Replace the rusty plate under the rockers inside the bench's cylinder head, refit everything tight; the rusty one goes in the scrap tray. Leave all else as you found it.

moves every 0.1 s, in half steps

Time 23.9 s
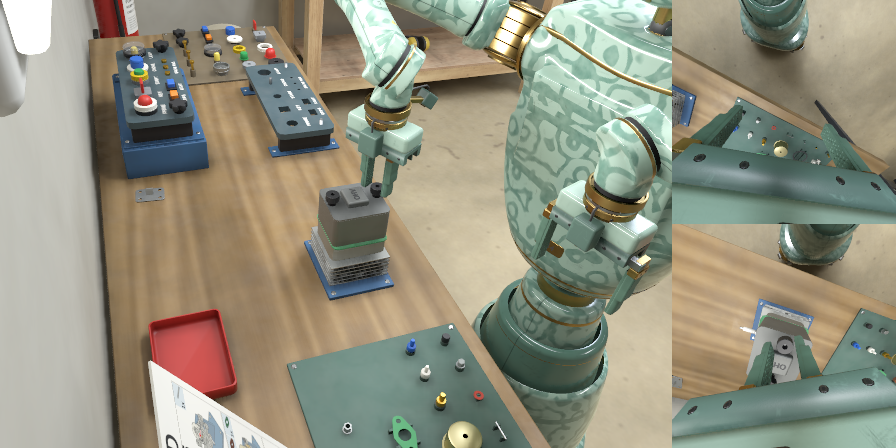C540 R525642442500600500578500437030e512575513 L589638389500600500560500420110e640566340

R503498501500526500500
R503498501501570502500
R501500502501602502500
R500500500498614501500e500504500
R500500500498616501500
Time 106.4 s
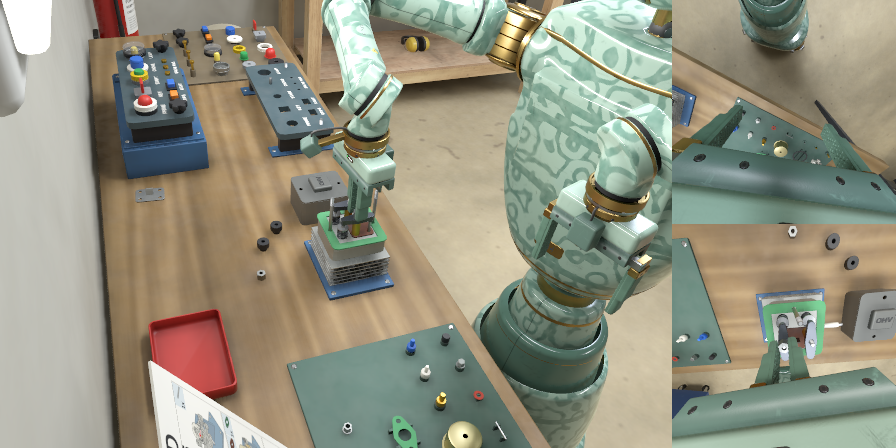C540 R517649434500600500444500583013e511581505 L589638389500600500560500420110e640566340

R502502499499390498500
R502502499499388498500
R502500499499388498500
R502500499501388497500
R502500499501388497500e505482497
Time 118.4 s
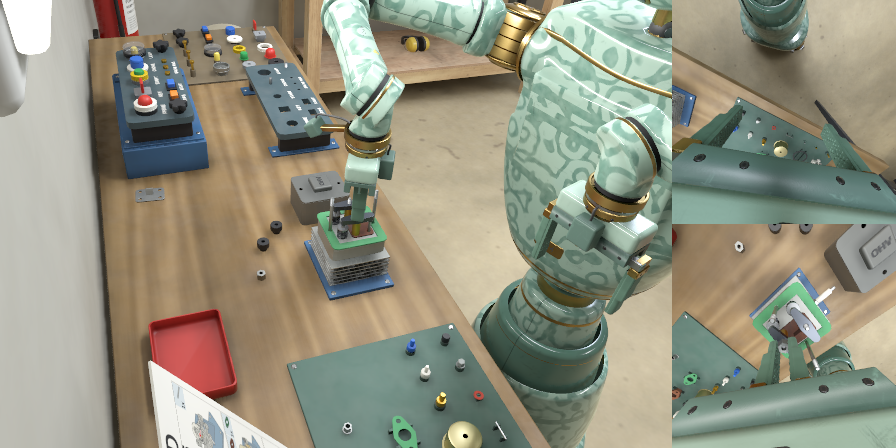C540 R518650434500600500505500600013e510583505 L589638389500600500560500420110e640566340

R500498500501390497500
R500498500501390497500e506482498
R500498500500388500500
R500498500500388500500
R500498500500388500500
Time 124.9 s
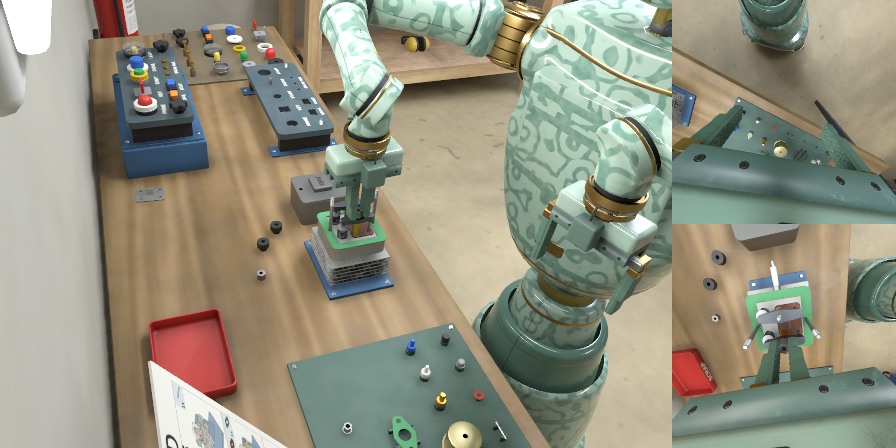C540 R518650434500600500592500540013e509586506 L589638389500600500560500420110e640566340

R500498500500454500500
R500498500500408500500
R500498500500388500500
R500498500499386498500
R500498500501386497500
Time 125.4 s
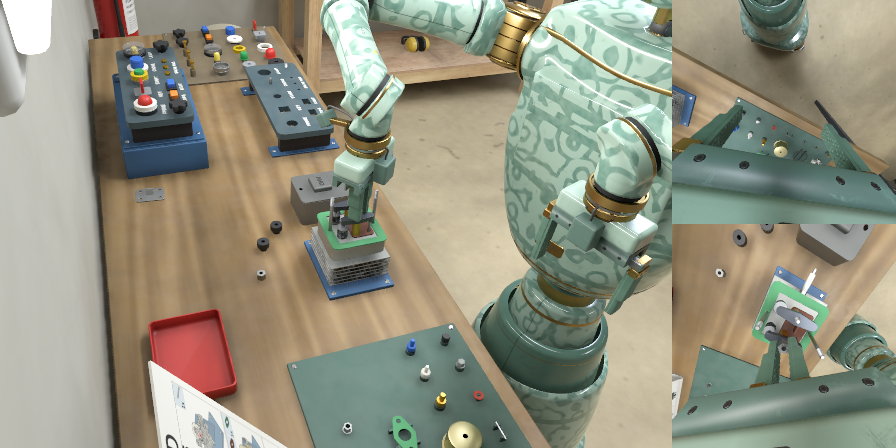C540 R518650434500600500542500591013e510584506 L589638389500600500560500420110e640566340

R500498500501386497500
R500498500499386498500
R500498500500386500500
R500498500502386499500
R500498500501388497500
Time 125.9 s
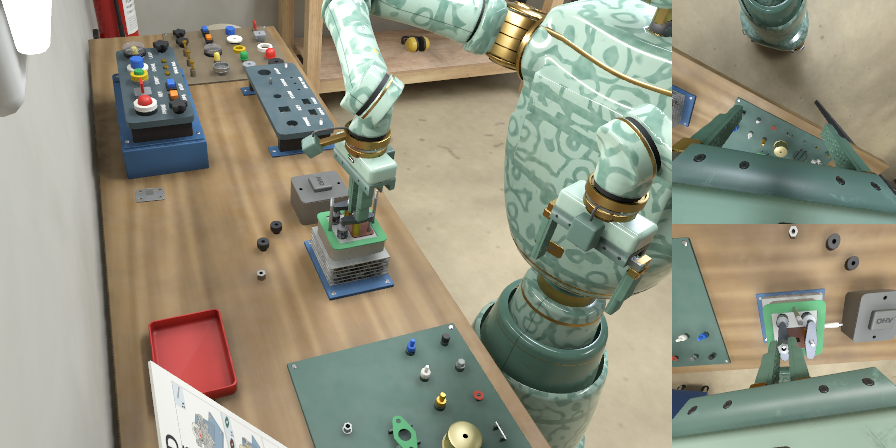C540 R518650434500600500444500583013e511581505 L589638389500600500560500420110e640566340

R500498500501388497500e505482497
R500498500499386498500
R500498500500386500500
R500498500500386500500
R500498500501386497500
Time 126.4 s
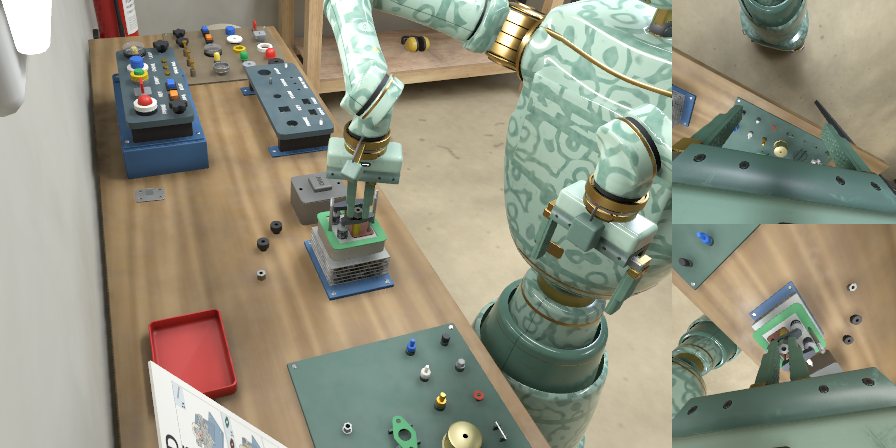C540 R518649434500600500400500495013e511577504 L589638389500600500560500420110e640566340

R500498500501386497500
R502498499501386497500
R502498499501386497500
R502498499501386497500
R502498499501386497500
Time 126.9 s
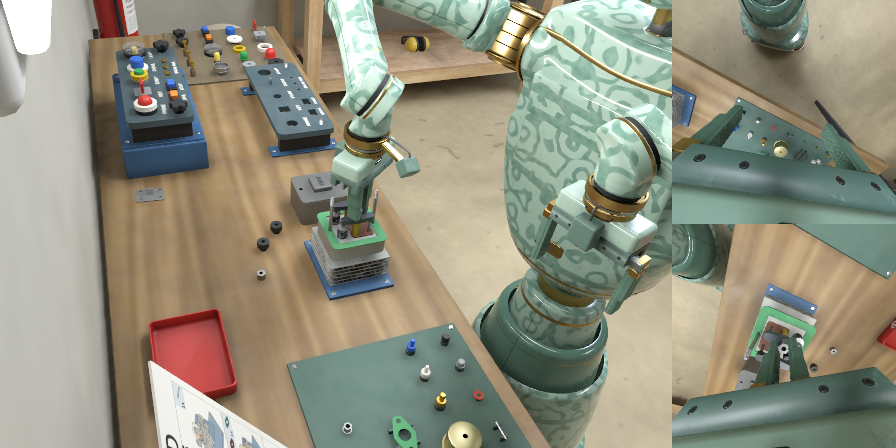C540 R517649434499600500453500412013e512575504 L589638389500600500560500420110e640566340

R500496500501386497500
R501496502501386497500
R501494502501386497500e505486497
R501492502502394499500
R501492502502432499500
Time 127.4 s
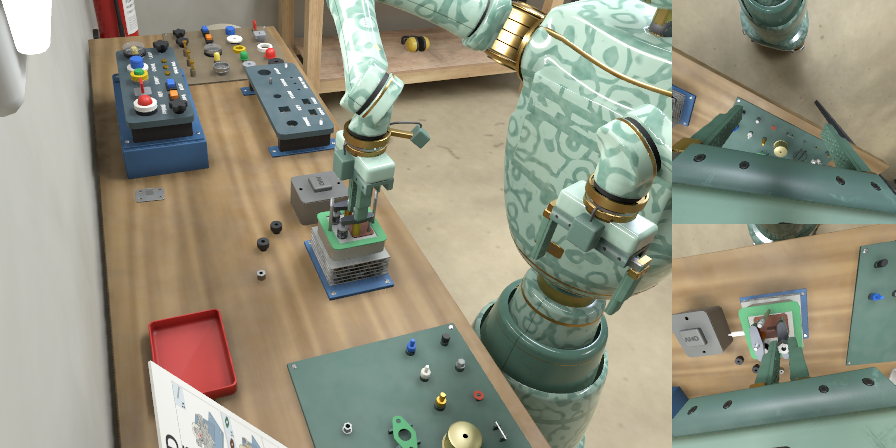C540 R517649434500600500550500414013e513573503 L589638389500600500560500420110e640566340

hold
R500500500500496500500
hold
R503496501
R503482501
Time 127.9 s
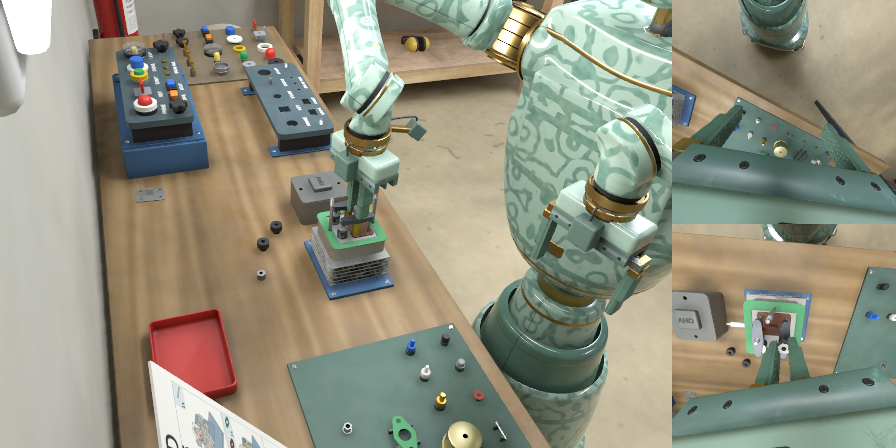C540 R518648434500600500560500420013e513572503 L589638389500600500560500420110e640566340

R500466500500504500500
R496450498500522500500
R489444495500546500500
R461458480500574500500
R433478468501596502500
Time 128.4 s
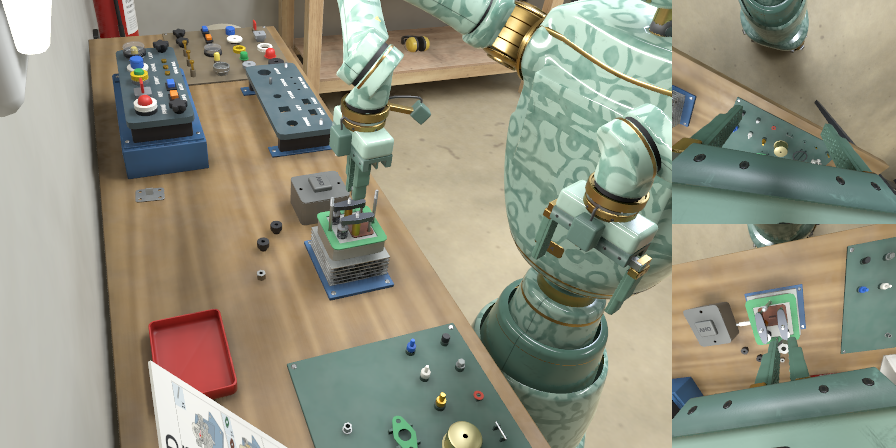C540 R514637432500600500532500405013e515568503 L589638389500600500560500420110e640566340

R416494460501608502500
R412500458499610503500
R415512458499610503500
R421528461501608504500
R439556469501608504500
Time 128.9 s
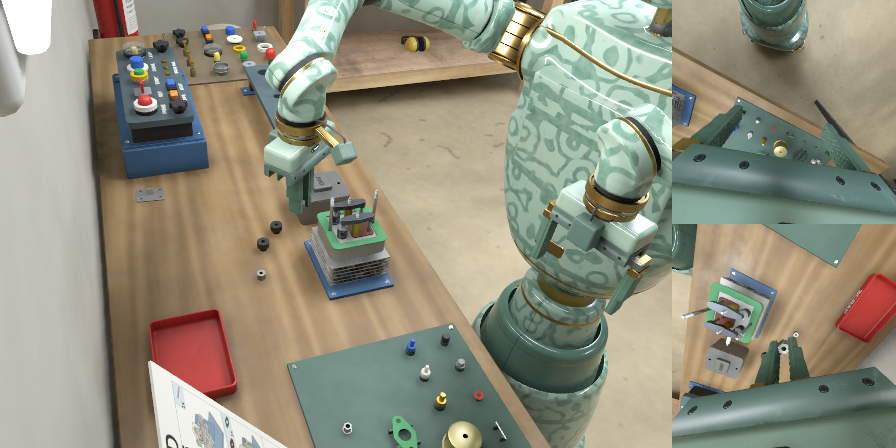C540 R492639422501600501439502421013e514574489 L589638389500600500560500420110e640566340

R458578477499608506500
R473592484499610506500e494554473
R481596489498610504500e493558476
R484598491499608503500e496562476
R490598492499608503500e498562479
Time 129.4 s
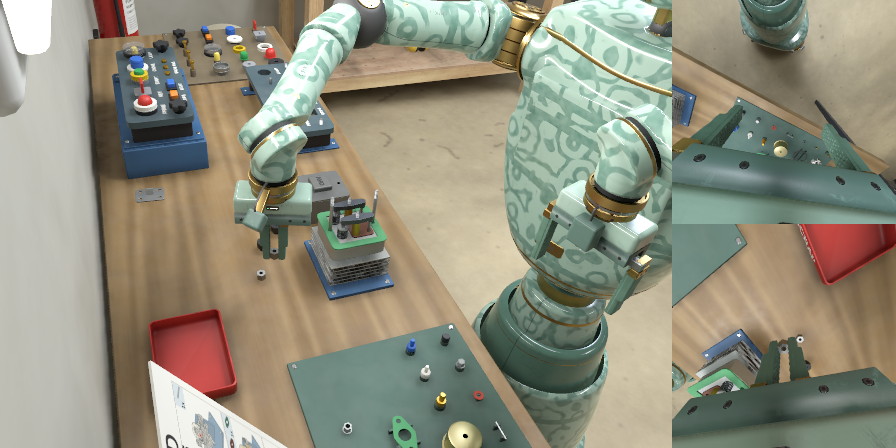C540 R484662417501600500400501508013e513588481 L589638389500600500560500420110e640566340

R495594496499606503500e501558483
R499586498499598503500
R500564500499562503500
R501544502499524503500
R502524499
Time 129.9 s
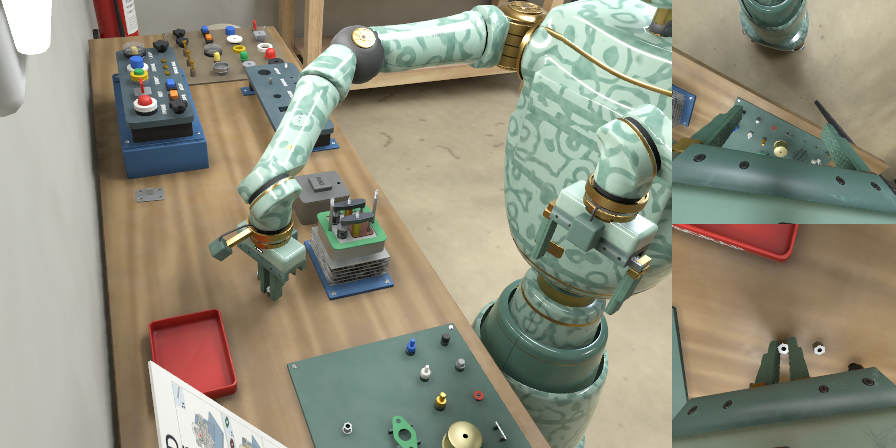C540 R484681416500600500427500568013e514601477 L589638389500600500560500420110e640566340

R503514501500500500500
hold
R501504502
hold
hold
R500500500500500500500
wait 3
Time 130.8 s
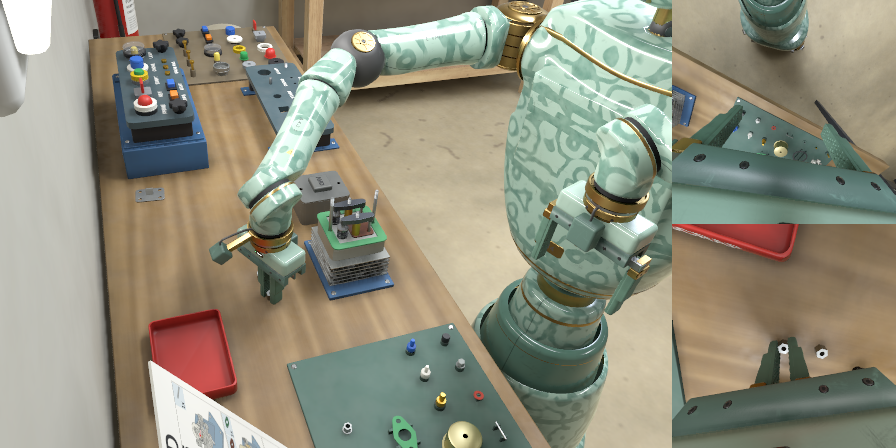C540 R483683416500600500427500568013e514602477 L589638389500600500560500420110e640566340

R501500502500500500511
hold
hold
R500486500
R501468502
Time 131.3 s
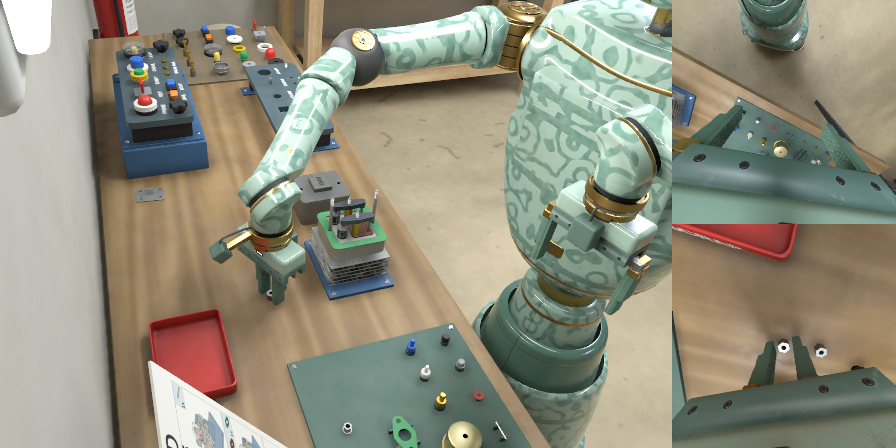C540 R483681416500600500427500568024e514601477 L589638389500600500560500420110e640566340

R503440501500506500500
R504414502500514500500
R506396506500520500500
R513392508500520500500
R518390512500520500500
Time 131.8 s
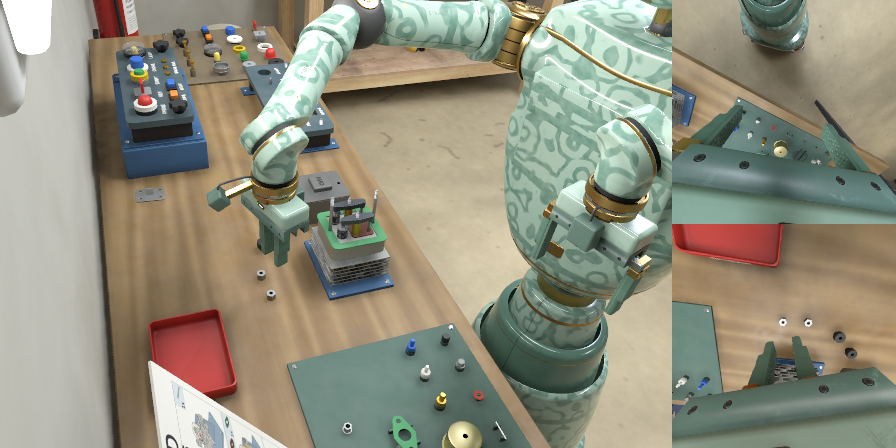C540 R485657417500600499437500578024e513587482 L589638389500600500560500420110e640566340

R522390514502520499500
R535402527502520499500
R553422544502520499500
R568452563500520500500
R579478572500520500500
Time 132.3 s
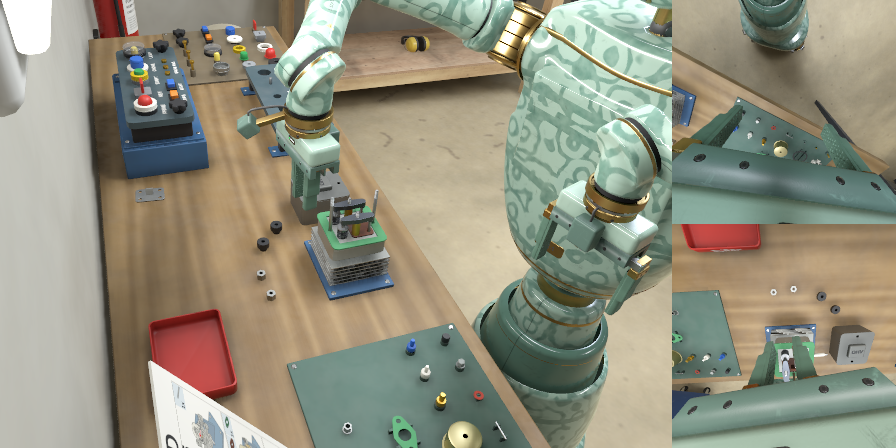C540 R498637428499600499452500588024e514572496 L589638389500600500560500420110e640566340

R586496575501520497500
R586502575501520497500
R567526558501518497500
R541560537502512499500
R521570517502506499500e491526508
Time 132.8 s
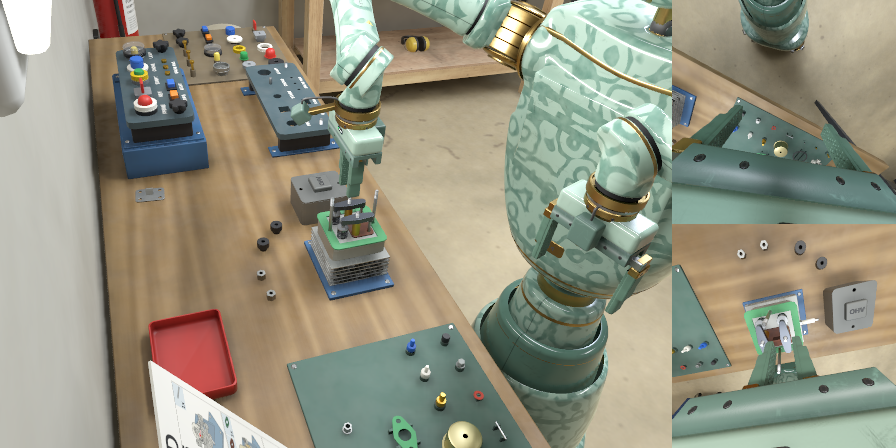C540 R514645443500600500465500594024e513574513 L589638389500600500560500420110e640566340

R509554506
R504532502
R501520502
R500514500
R500510500
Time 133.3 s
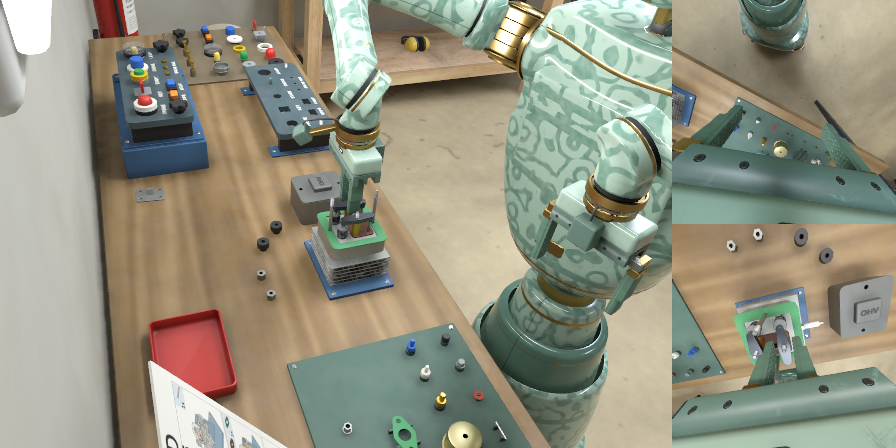C540 R514652443500600500466500594024e512577513 L589638389500600500560500420110e640566340

hold
R501502502
R501500502500500500476
hold
hold
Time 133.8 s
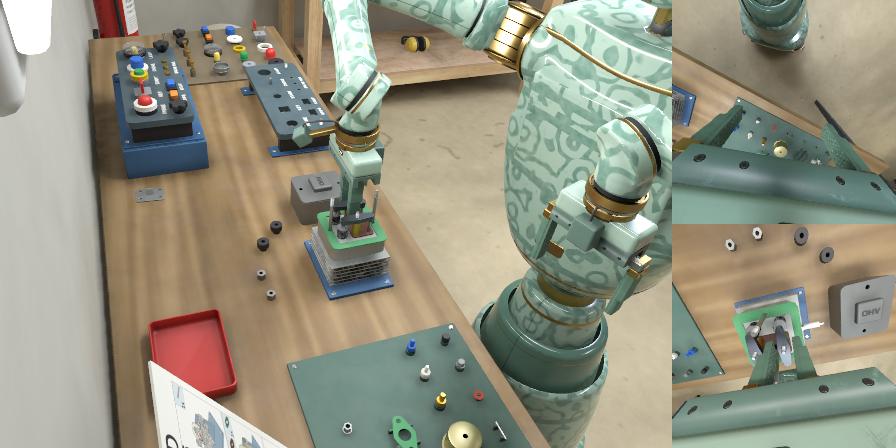C540 R514653443500600500466500594024e512578513 L589638389500600500560500420110e640566340

hold
hold
hold
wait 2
R500480500
R500462500
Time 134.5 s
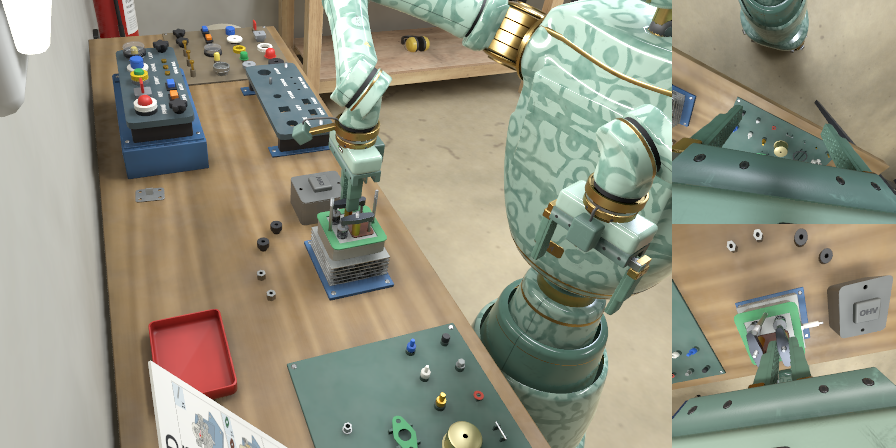C540 R514651443500600500466500594016e512577513 L589638389500600500560500420110e640566340

R502446499
R498438501500502500500
R483438514
R464446529
R440468547
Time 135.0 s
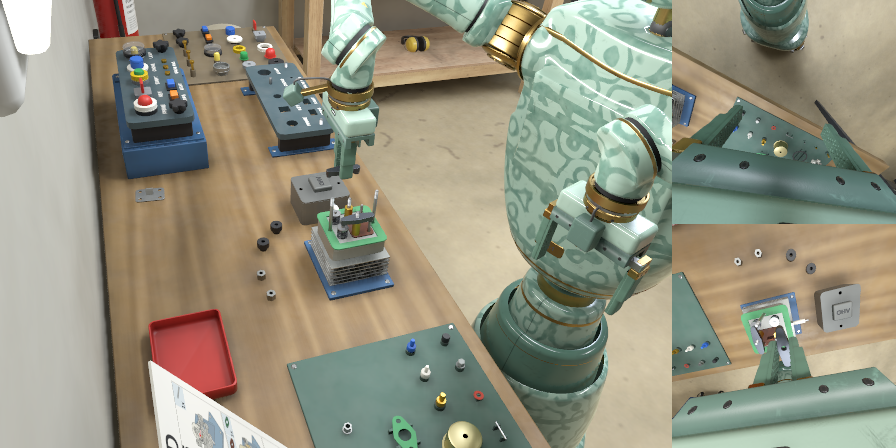C540 R509636447500600500466501594016e514571518 L589638389500600500560500420110e640566340

R422490559
R413510565
R416524565
R427548560
R437568554
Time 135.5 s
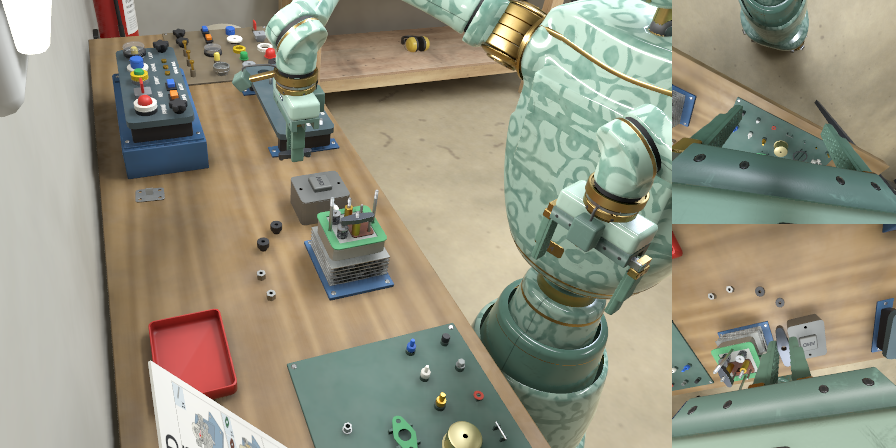C540 R488643463501600500466500594016e515576529 L589638389500600500560500420110e640566340

R444584549
R449588546
R455592541
R464596536
R475600524500498500500
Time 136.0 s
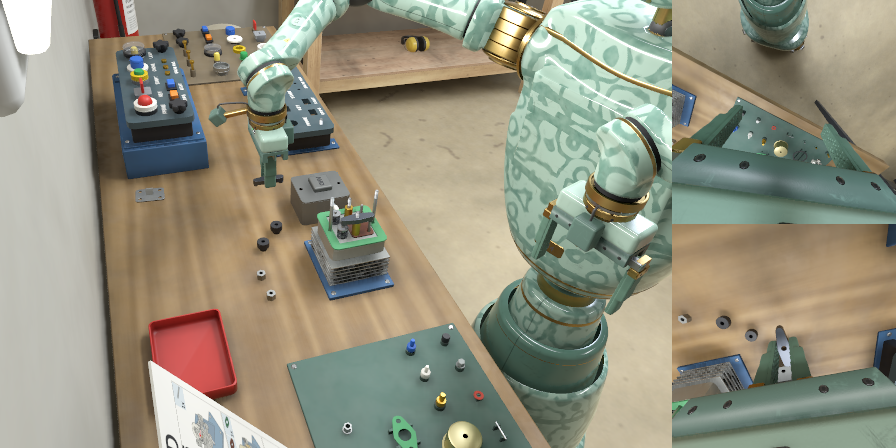C540 R476667474501600500467500594016e514588531 L589638389500600500560500420110e640566340

R487596513
R496576505
R500552500
R502528499
R502514499
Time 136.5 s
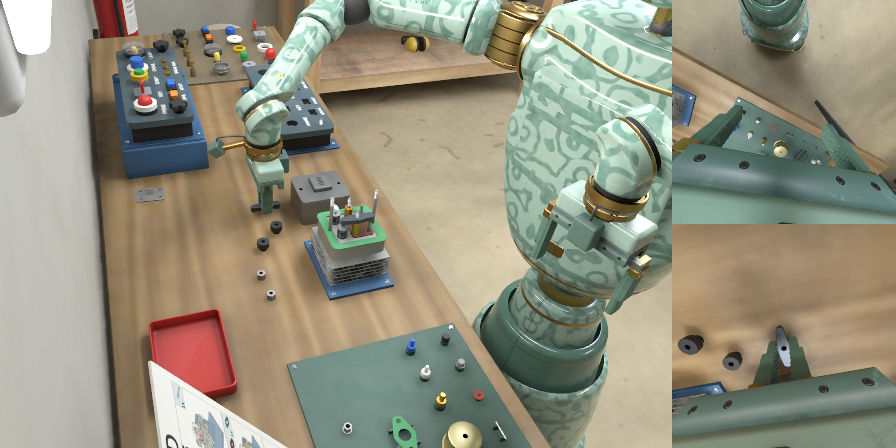C540 R475682475501600500466500594016e512596528 L589638389500600500560500420110e640566340

R502506499
hold
hold
R500500500
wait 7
R500498500500500500510
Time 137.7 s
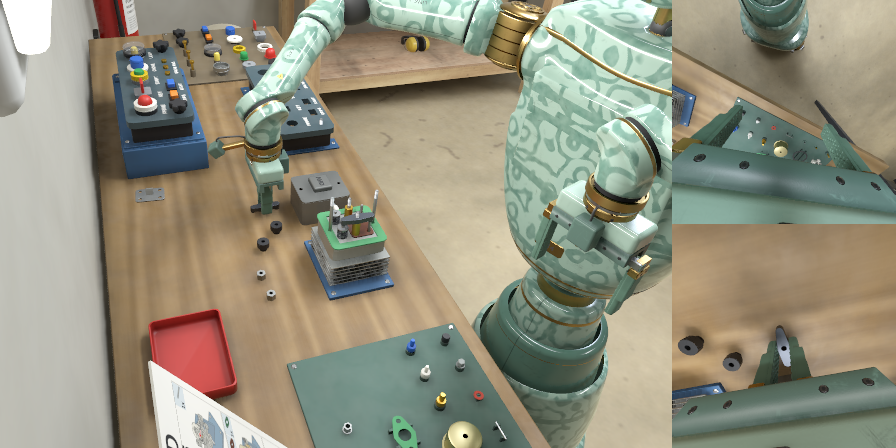C540 R475682474500600500466500594016e512596528 L589638389500600500560500420110e640566340

hold
hold
R503490501
R503474501
R503446498
